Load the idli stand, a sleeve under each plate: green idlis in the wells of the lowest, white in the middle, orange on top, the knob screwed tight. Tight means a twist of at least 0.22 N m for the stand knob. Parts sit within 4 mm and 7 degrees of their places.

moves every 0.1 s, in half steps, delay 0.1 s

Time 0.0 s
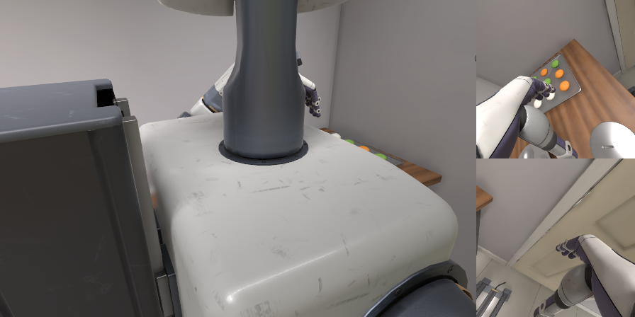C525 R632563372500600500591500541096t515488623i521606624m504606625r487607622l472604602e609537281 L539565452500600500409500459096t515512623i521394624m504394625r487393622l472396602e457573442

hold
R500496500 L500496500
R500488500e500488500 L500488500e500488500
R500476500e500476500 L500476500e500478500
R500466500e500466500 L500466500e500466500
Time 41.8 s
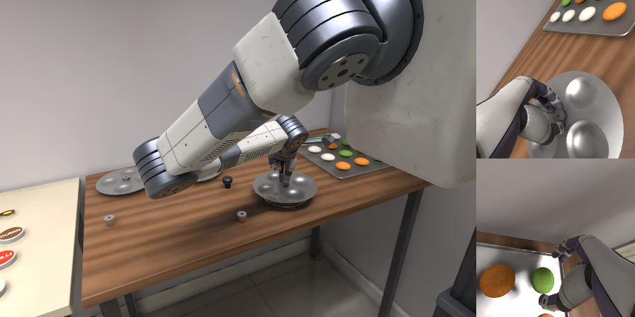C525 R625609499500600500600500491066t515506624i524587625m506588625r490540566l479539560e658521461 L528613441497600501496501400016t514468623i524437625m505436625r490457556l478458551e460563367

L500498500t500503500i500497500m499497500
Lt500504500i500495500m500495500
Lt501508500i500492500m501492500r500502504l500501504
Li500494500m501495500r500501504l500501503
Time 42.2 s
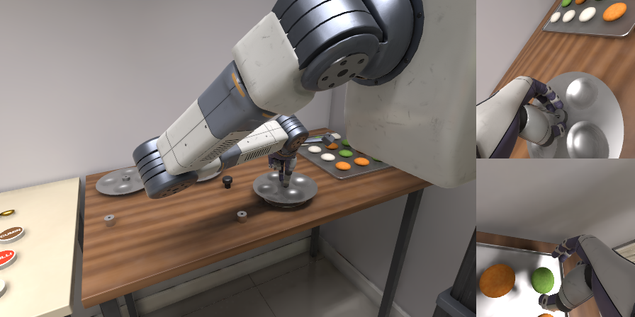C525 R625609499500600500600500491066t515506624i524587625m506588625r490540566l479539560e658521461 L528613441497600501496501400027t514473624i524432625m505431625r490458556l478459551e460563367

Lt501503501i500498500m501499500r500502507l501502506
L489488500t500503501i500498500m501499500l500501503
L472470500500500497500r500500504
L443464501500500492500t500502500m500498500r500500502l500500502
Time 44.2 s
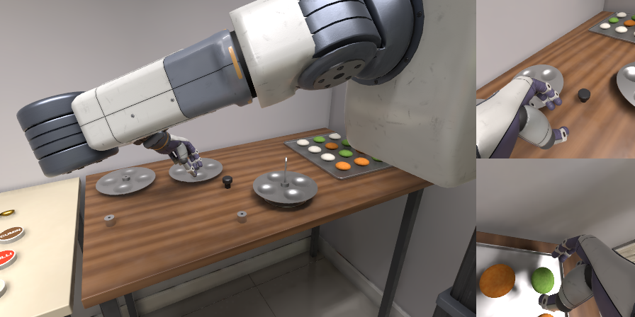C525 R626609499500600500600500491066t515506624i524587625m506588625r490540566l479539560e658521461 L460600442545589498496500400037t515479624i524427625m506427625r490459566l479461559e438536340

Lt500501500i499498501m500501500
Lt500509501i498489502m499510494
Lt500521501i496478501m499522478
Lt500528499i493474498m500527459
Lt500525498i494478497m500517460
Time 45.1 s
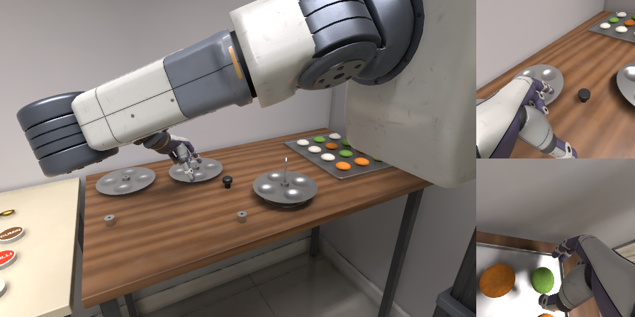C525 R625609499500600500600500491066t515506624i524587625m506588625r490540566l479539560e658521461 L460601442545589498496500400072t515512623i517394624m506456576r490459566l479461559e438536340

hold
R500502500
R501520496
R503542489501500501500
R503550489
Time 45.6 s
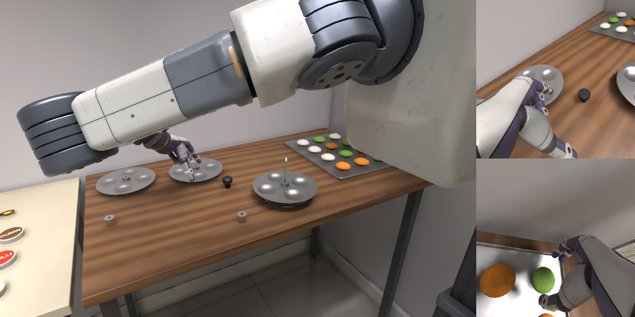C525 R626612498500600500600500491066t515506624i524587625m506588625r490540566l479539560e657523460 L460600442545589498496500400072t515512623i515394624m506457574r490459566l479461559e438536340

R501546496
R500530500
hold
hold
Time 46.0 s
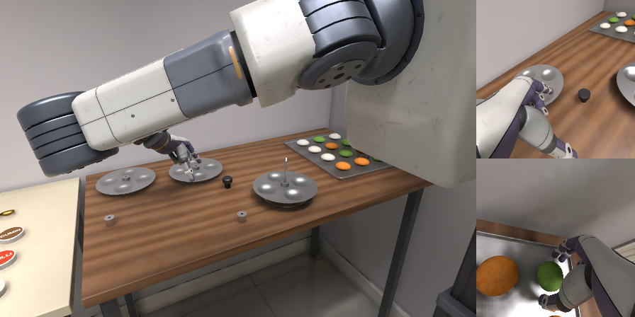C525 R626620497500600500600500491066t515506624i524587625m506588625r490540566l479539560e655526461 L460601442545589498496500400072t515512623i515394624m506457574r490459566l479461559e438536340

hold
Rt500510500i500490500m501491500
Rt500512500i500488500m501488500
Rt500512500i500488500m500488500
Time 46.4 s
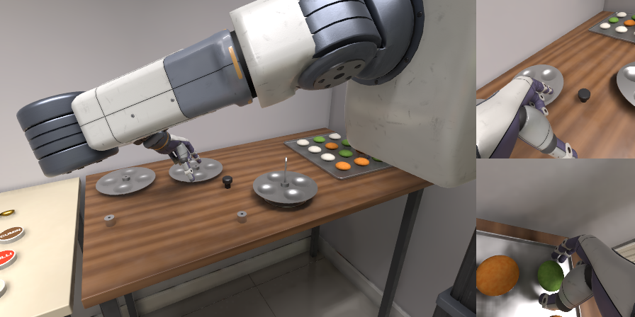C525 R626620497500600500600500491052t515513624i524579625m507581626r490540566l479539560e656526461 L460600442545589498496500400072t515512623i515394624m506457574r490459566l479461559e438536340

Rt500502500i500499500m500499500
Rt500503500i499500500m500500499r500501498l500500498
Rt500505499i499499499m500499499r500500497
Rl501500497
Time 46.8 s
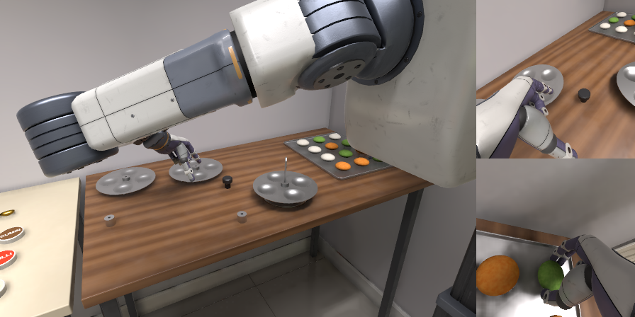C525 R626620497500600500600500491047t515516624i523578625m506578625r490540564l478539558e656526461 L460600442545589498496500400072t515512623i515394624m506457574r490459566l479461559e438536340

Ri500497500m500497500r500500497
Rl501501498
Rr500501498
Rl500501499
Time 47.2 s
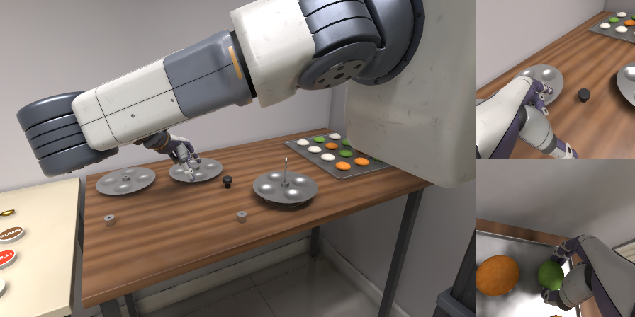C525 R626620497500600500600500491046t515516624i524577626m506578625r490540561l479540556e656526461 L460601442545589498496500400072t515512623i515394624m506457574r490459566l479461559e438536340

R496490499
R489468494500496500500
R473446488500488500500
R447436477500480500500
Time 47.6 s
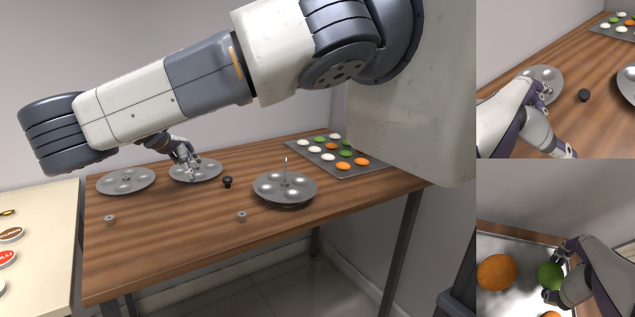C525 R623614496499600500600501495046t515516624i524577626m506578625r490541561l479540555e657523461 L460601442545589498496500400072t515512623i515394624m506457574r490459566l479461559e438536340

R427436468500474500500
R418440464499470499500
R415446464499470499500
R410456463500468500500
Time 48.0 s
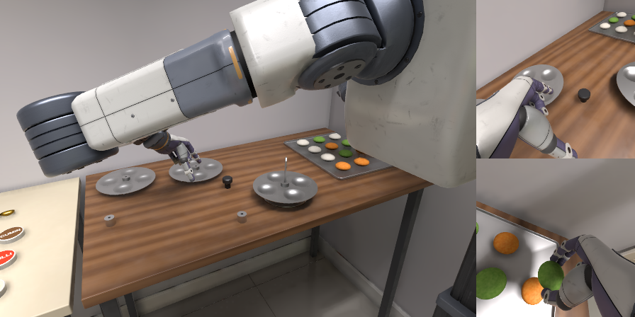C525 R606601489500600500599500516046t515516624i524577626m506578625r490541561l479540555e652519464 L460601442545589498496500400072t515512623i515394624m506457574r490459566l479461559e438536340

R408464460500466500500
R406474459500464500500e428482522
R405480460500464500500e417468522
R403484459500464500500e414480517
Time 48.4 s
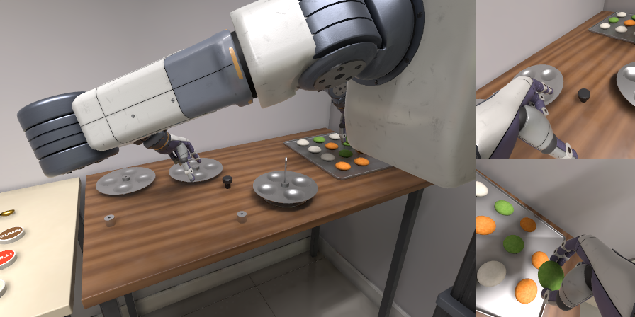C525 R586594481500600501591500541046t515516624i524577626m506578625r490541561l479540555e637515468 L460600442545589498496500400072t515512623i515394624m506457574r490459566l479461559e438537340

R403490459500464500500e417492511
R403494459499464501500e412480507
R403496459499464501500e404476501
R402498457500462500500
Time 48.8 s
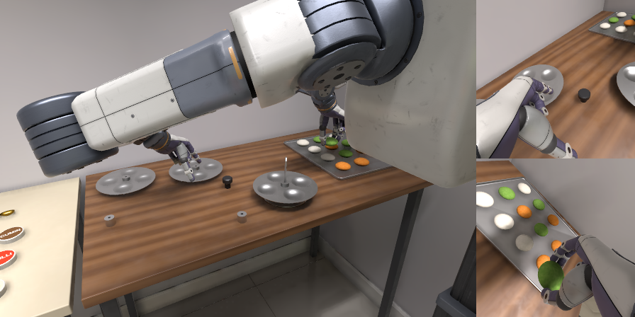C525 R564593472500600500576500564046t515516624i524577626m506578625r490541561l479540555e617511470 L460600442545589498496500400072t515512623i515394624m506457574r490459566l479461559e438536340

R402500457500462500500
R400500459500464500500
R403504459500466500500
R403506459499466501500
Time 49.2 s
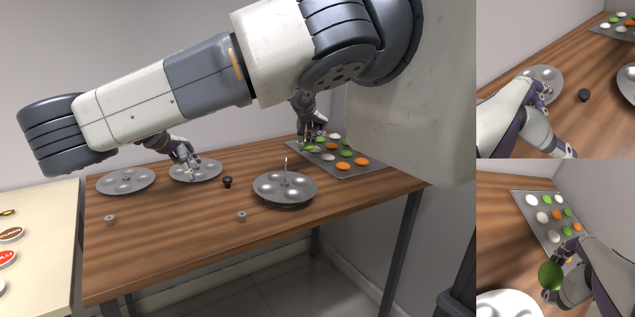C525 R543593463500600500556499583046t515516624i524577626m506578625r490541561l479540555e598512468 L460600442545589498496500400072t515512623i515394624m506457574r490459566l479461559e438537340

R406514459499468501500
R412530461500470500500e432534470
R430550468500472500500
R464570485500474500500
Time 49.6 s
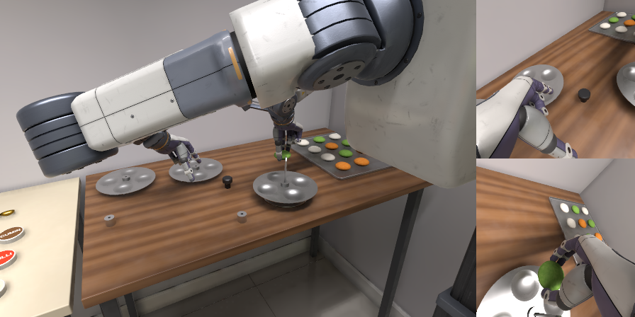C525 R524599455501600500536500593046t515516624i524577626m506578625r490541561l479540555e584518462 L460600442545589498496500400072t515512623i515394624m506457574r490459566l479461559e438536340

R493576499500480503500
R503560503500490503500
R504538501
hold
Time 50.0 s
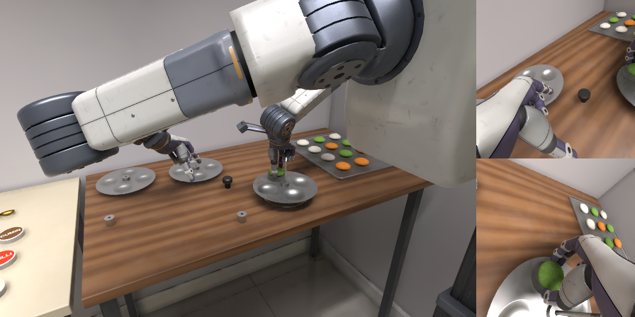C525 R523612455500600500527500596046t515516624i524577626m506578625r490541561l479540555e582524460 L461600442545589498496500400072t515512623i515394624m506457574r490459566l479461559e438536340

R500504500
R500500500
hold
hold
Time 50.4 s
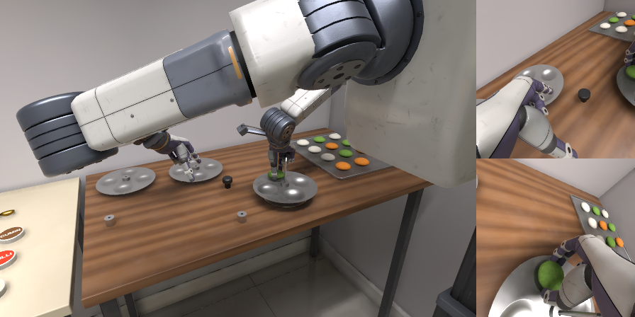C525 R523613455500600500527500596046t515516624i524577626m506578625r490541561l479540555e582525460 L460601442545589498496500400072t515512623i515394624m506457574r490459566l479461559e438536340

hold
hold
R501500501
hold
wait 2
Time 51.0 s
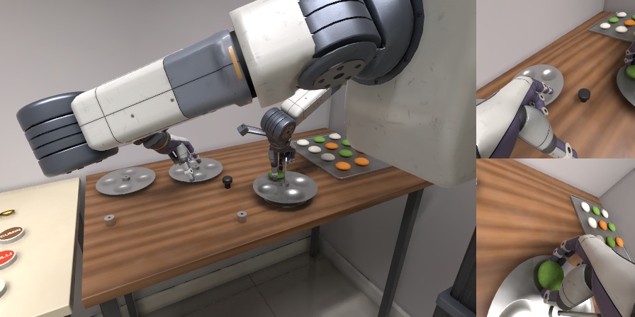C525 R523613455500600500527500596046t515516624i524577626m506578625r490541561l479540555e582525460 L460601442545589498496500400072t515512623i515394624m506457574r490459566l479461559e438536340

Rt501502500i500499500m500499500
R500498500t500501500i500499500m500499500
Rt500498500i500502500m500502500
Rt500496500i500504500m500504500
Rt500492500i500510500m500509500r500500501l500500501
Rt500492500i500509500m500508500r500500502l500500502
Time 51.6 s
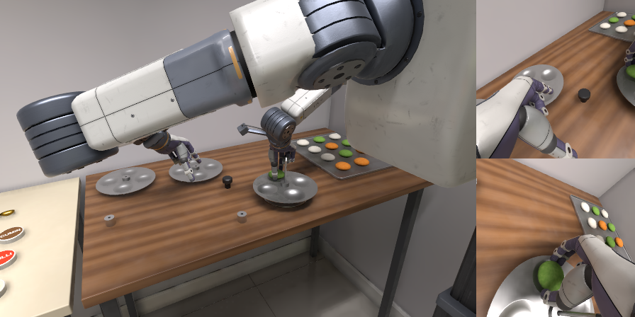C525 R523613455500600500527500596052t515513624i524580626m507580626r490541561l479540555e582524460 L460600442545589498496500400072t515512623i515394624m506457574r490459566l479461559e438536340

Rr500499503l500499503
R500498500r500499503
R500478500r500500502l500499502
R500450500r500500502
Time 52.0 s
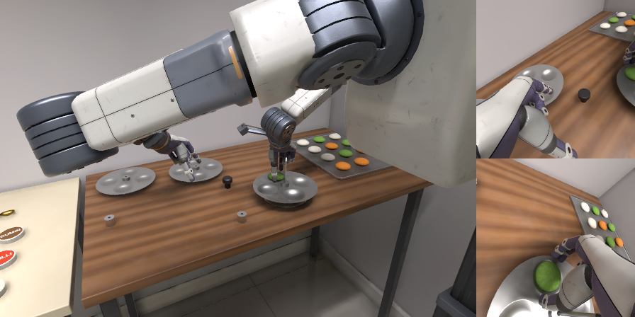C525 R523612455500600500527500596066t515506624i524587626m507587625r490540564l478539558e583523460 L460601442545589498496500400072t515512623i515394624m506457574r490459566l479461559e438536340

R507424504500504500500
R517410511500508500500l501500501
R541428532500508500500
R569464553500510500500
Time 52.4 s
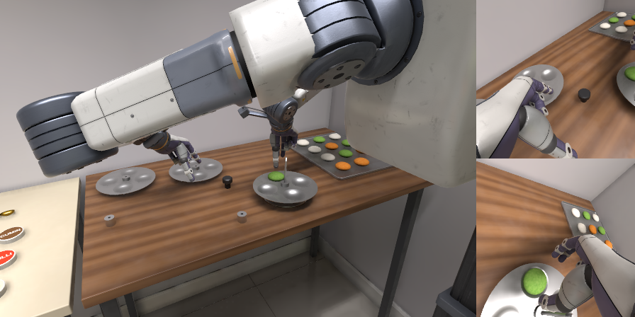C525 R526596457500600500530500595066t515506624i524587626m507587625r490540566l479539559e589513464 L460601442545589498496500400072t515512623i515394624m506457574r490459566l479461559e438536340

R587492565499510499500
R593504568499510499500
R591510567500512500500
R590512565500512500500
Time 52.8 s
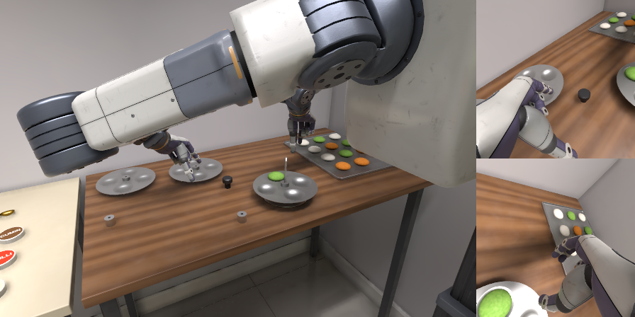C525 R545594471500600500538500593066t515506624i524587626m507587625r490540566l479539560e608509470 L460601442545589498496500400072t515512623i515394624m506457574r490459566l479461559e438536340

R587514565501512499500
R587514565501512499500
R589516567500512500500
R587514565500510500500
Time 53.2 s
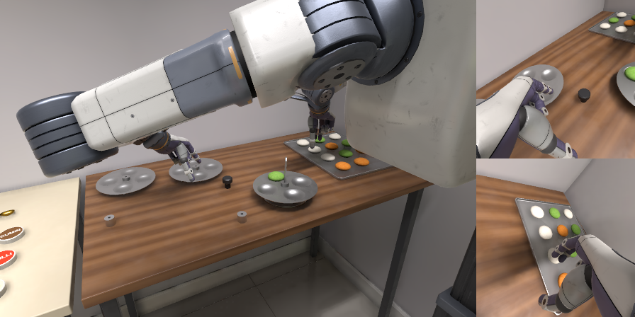C525 R564597484500600500546500589066t515506624i524587626m507587625r490540566l479539560e626509470 L460601442545589498496500400072t515512623i515394624m506457574r490459566l479461559e438536340

R590516565500510500500
R590518565500510500500
R590524565500510500500
R586528564501510499500
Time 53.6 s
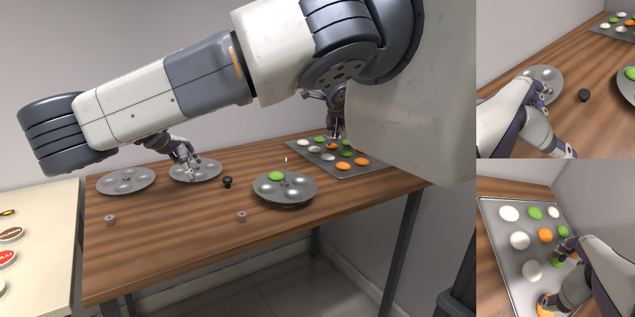C525 R583601498500600499552501585066t515506624i524587626m507587625r490540566l479539560e642509468 L460600442545589498496500400072t515512623i515394624m506457574r490459566l479461559e438536340

R573534554501508499500
R553538540500506500500
R533530524
R511512508
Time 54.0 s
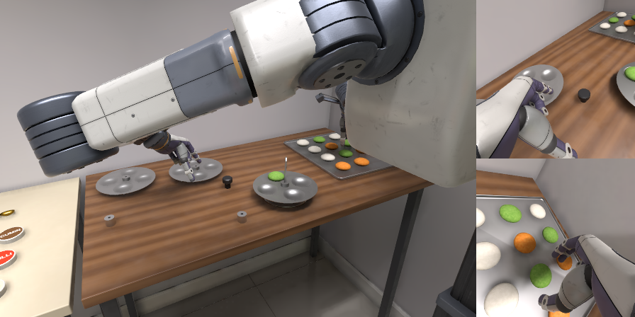C525 R598608508500600499557501582066t515506624i524587626m507587625r490540566l479539560e648512466 L460600442545589498496500400072t515512623i515394624m506457574r490459566l479461559e438536340

hold
hold
hold
hold
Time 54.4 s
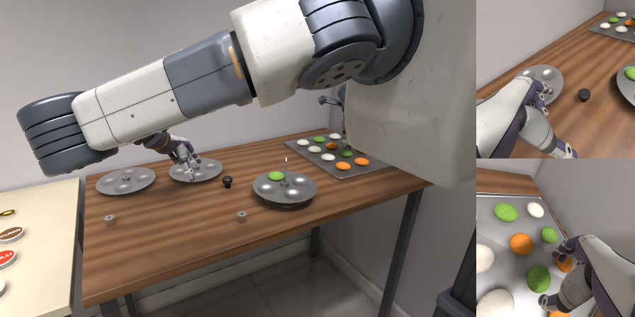C525 R599609509500600500557500582066t515506624i524587626m507587625r490540566l479539560e648512466 L460600442545589498496500400072t515512623i515394624m506457574r490459566l479461559e438536340

R499502501
R497500500
hold
hold
hold
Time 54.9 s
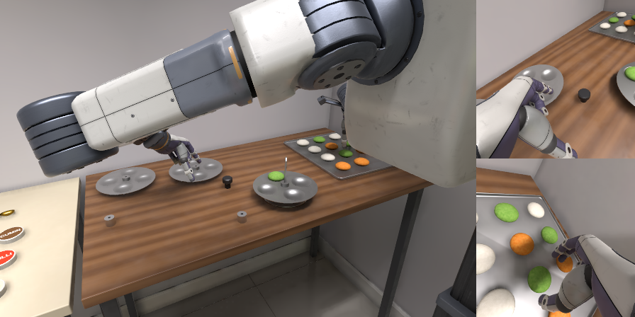C525 R598609509500600500557500582066t515506624i524587626m507587625r490540566l479539560e648512466 L460601442545589498496500400072t515512623i515394624m506457574r490459566l479461559e438536340

R500526500501502501500
R499552501
R500556500500502500500
R501542501
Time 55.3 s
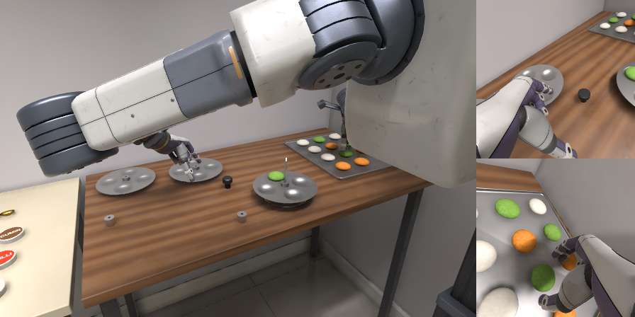C525 R598616509500600500558500582066t515506624i524587626m507587625r490540566l479539560e645517466 L460600442545589498496500400072t515512623i515394624m506457574r490459566l479461559e438536340

R500526500
hold
hold
hold
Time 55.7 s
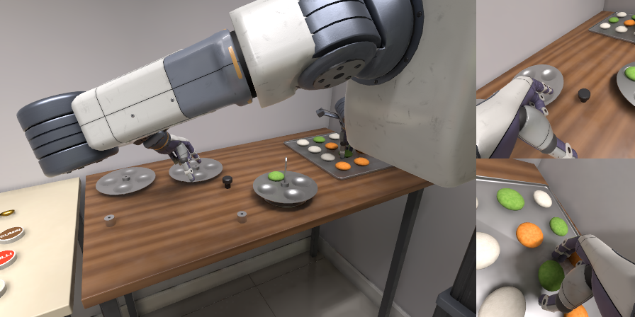C525 R598620509500600500558500581066t515506624i524587626m507587625r490540566l479539560e644519466 L460600442545589498496500400072t515512623i515394624m506457574r490459566l479461559e438536340

hold
Rt500507501i500495500m500494500
Rt500513501i500489500m500488500
Rt500512500i500489500m500488500
Rt500509500i500490500m500495500
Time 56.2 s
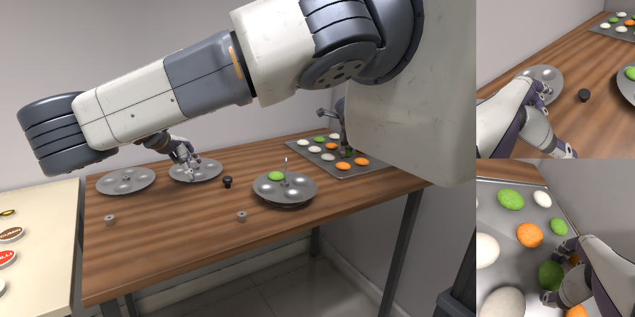C525 R598620509500600500558500581048t515515625i524579626m507578626r490540566l479539560e644519466 L460600442545589498496500400072t515512623i515394624m506457574r490459566l479461559e438536340

Rt500497500i500498500m500500499
Rt500502499i500499499m500497499r500500499l500500499
Rr500500498l500500498
Rt501506499i500498500m500496500r500500497l500500497
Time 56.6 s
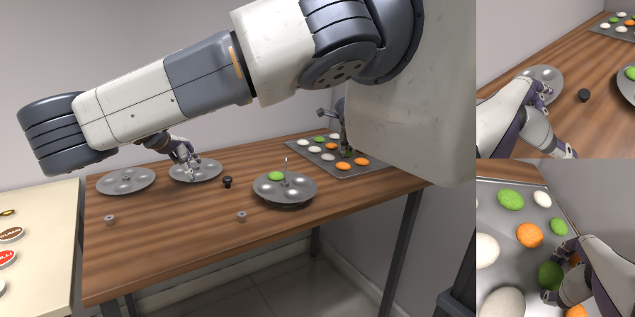C525 R598620509500600500558500581047t515514624i524577625m507577625r490540565l479539559e644519466 L460601442545589498496500400072t515512623i515394624m506457574r490459566l479461559e438536340

Rm500497500r500500497
Rl500501498
Rr500501498l500501498
R499496499
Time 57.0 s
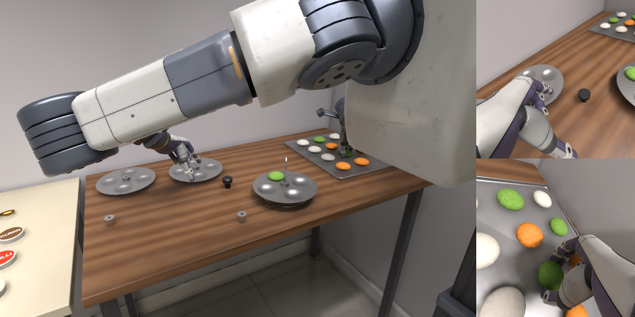C525 R598620509500600500558500581046t515515624i524577626m507576626r490540562l479540556e644519466 L460601442545589498496500400072t515512623i515394624m506457574r490459566l479461559e438536340

R496472493e504478501
R487446485500498500500
R470432462
R454434438500496500500
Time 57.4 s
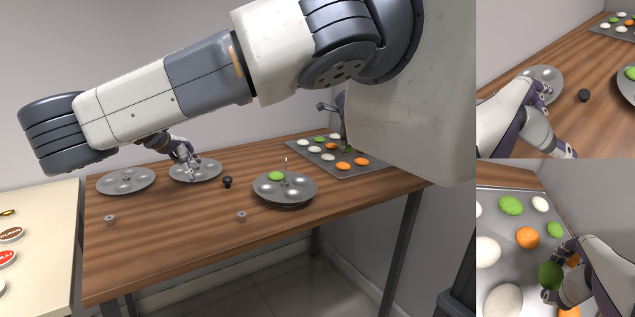C525 R595611505500600500558500582046t515515624i524577626m507576626r490541561l478540555e645513466 L460600442545589498496500400072t515512623i515394624m506457574r490459566l479461559e438536340

R441450426500494500500
R433468417500494500500
R431482413499496499500
R431490413499496499500
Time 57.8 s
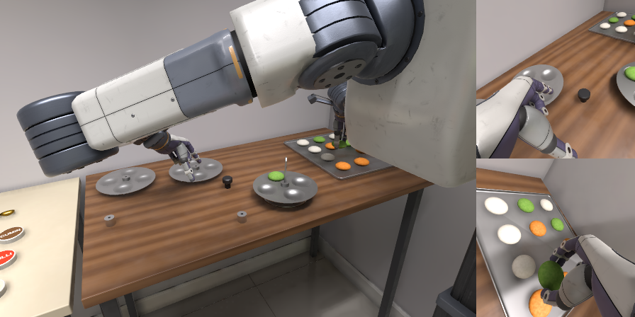C525 R581602488500600501554500584046t515515624i524577626m507576626r490541561l478540555e638512468 L460601442545589498496500400072t515512623i515394624m506457574r490459566l479461559e438536340

R431494413500494500500e427510509
R432498412500494500500e421512507
R432498412500494500500
R430500412499494499500
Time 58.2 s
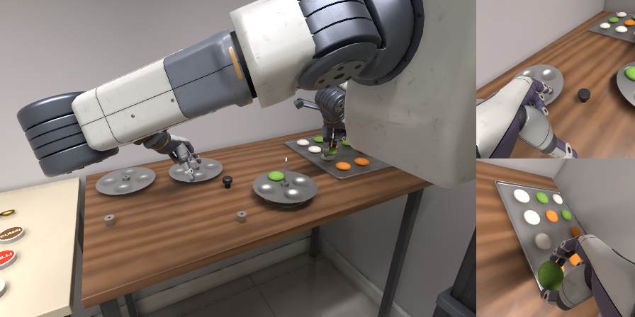C525 R566601469500600501551499586046t515515624i524577626m507576626r490541561l478540555e621515470 L460601442545589498496500400072t515512623i515394624m506457574r490459566l479461559e438536340

R430502412499494499500
R431502413499494501500
R432502415499494501500
R432504412500494500500
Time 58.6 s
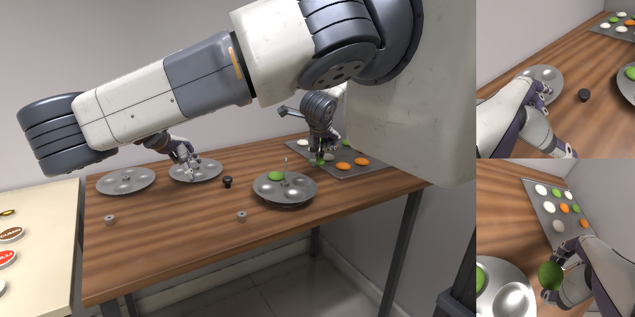C525 R550602450500600501547499588046t515515624i524577626m507576626r490541561l478540555e601521467 L460601442545589498496500400072t515512623i515394624m506457574r490459566l479461559e438536340

R431508410500494500500
R432512415
R441526426499496501500
R451540438e446552455
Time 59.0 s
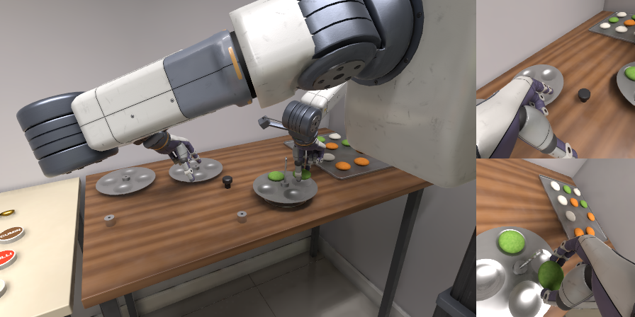C525 R536605432500600501544499590046t515515624i524577626m507576626r490541561l478540555e582528459 L460601442545589498496500400072t515512623i515394624m506457574r490459566l479461559e438536340

R474544466500498500500e478560468
R491538489e500544483
R500524500
hold
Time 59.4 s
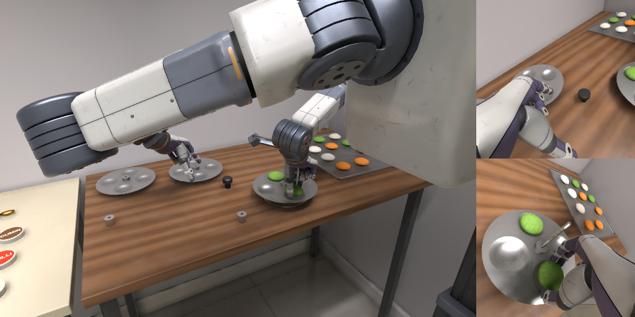C525 R532613428500600501543499590046t515515624i524577626m507576626r490541561l478540555e579537454 L460600442545589498496500400072t515512623i515394624m506457574r490459566l479461559e438536340

hold
hold
R500498500t500502500i500499500m500498500
Rt499500500i500499500m500499500
Rt500498500i500502500m500502500
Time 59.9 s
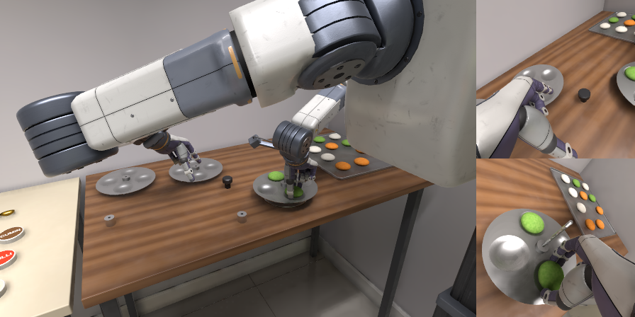C525 R532613428500600501543499590047t515515624i524577626m507576626r490541561l478540555e579537454 L460601442545589498496500400072t515512623i515394624m506457574r490459566l479461559e438536340

Rt500496500i500505500m500505500
Rt500490500i500512500m500512500r500500501l500500501
Rt500492500i500510500m500510500r500500502l500499502
Rt500496500i500506499m500506499r500499503l501499503
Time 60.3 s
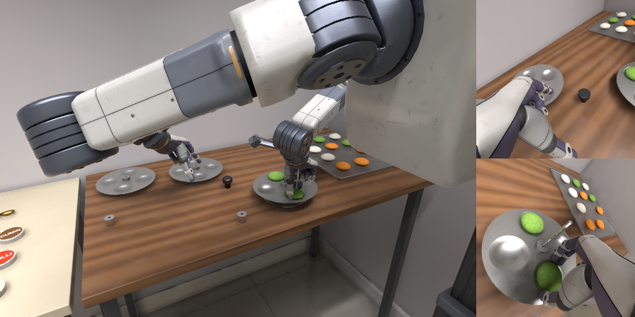C525 R532613428500600501543499590061t515508624i524585626m507584626r490541562l478540556e579537454 L460601442545589498496500400072t515512623i515394624m506457574r490459566l479461559e438536340

R500492500r500499503
R500468500r500500502l500500502
R503450508r500500502e497452517
R516454538500498500500l500500501e515434531
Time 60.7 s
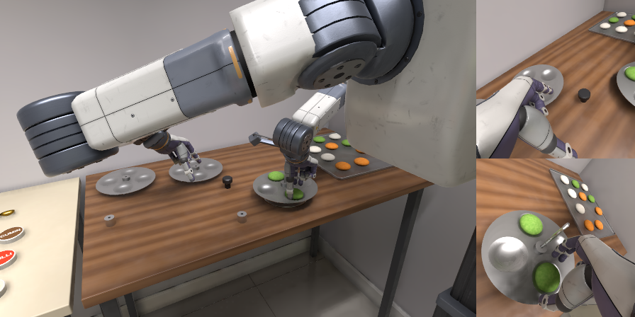C525 R532608428500600501543500590066t515506624i524588625m507588625r490540565l479539558e579532456 L460601442545589498496500400072t515512623i515394624m506457574r490459566l479461559e438536340

R529470570
R538486590
R541496596499498499500
R541498598
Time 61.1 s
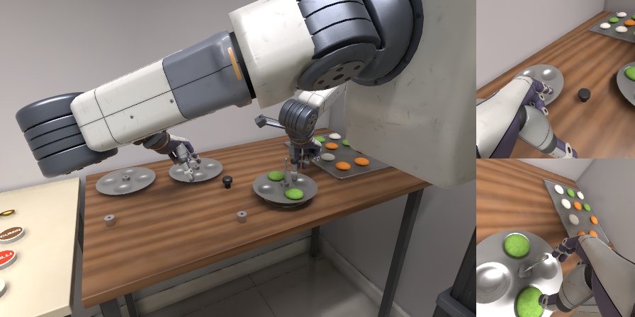C525 R539603443500600500542500591066t515506624i524588625m507588625r490540566l479539559e592522464 L460600442545589498496500400072t515512623i515394624m506457574r490459566l479461559e438537340

R541500598500498500500
R539500597
R539500597500498500500e574490516
R541500598500498500500
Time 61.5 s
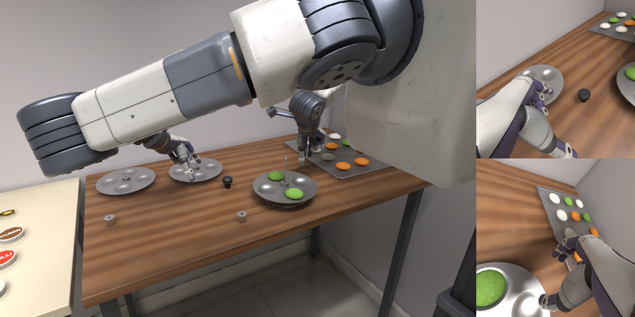C525 R548603464500600500541500591066t515506624i524588625m507588625r490540566l479539559e608517469 L460600442545589498496500400072t515512623i515394624m506457574r490459566l479461559e438536340

R539500597501498501500
R539498600501498501500
R538498596500496500500
R539500594
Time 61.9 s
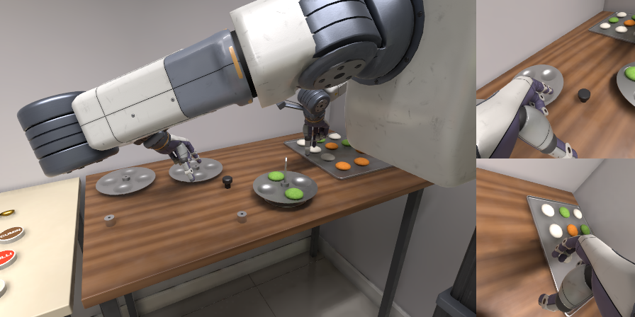C525 R557602486500600500539500592066t515506624i524588625m507588625r490540566l479539559e621514470 L460601442545589498496500400072t515512623i515394624m506457574r490459566l479461559e438536340

R539500597
R541500598500498500500
R539500597
R541500598503498500500
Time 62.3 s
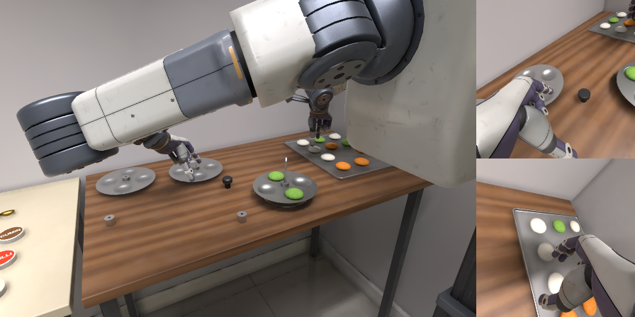C525 R566603507500600499537501593066t515506624i524588625m507588625r490540566l479539559e628513470 L460601442545589498496500400072t515512623i515394624m506457574r490459566l479461559e438536340

R539500597503498500500
R541502596
R539506597500498500500
R538510596
